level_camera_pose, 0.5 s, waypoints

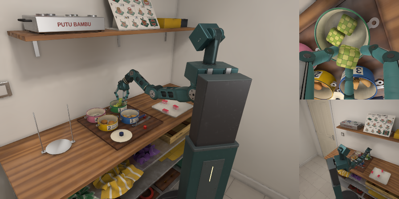R -204 647 1385, -14 99 -2, 97 13 -19, 48, tips 0 -32 152, 30 17 152, -27 16 152. Base. Camera 760, 2 42 91, 100 -4 0
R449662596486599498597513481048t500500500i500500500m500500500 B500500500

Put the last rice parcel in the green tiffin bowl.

R449664597486599498597513481034t500504499i495497498m503498499
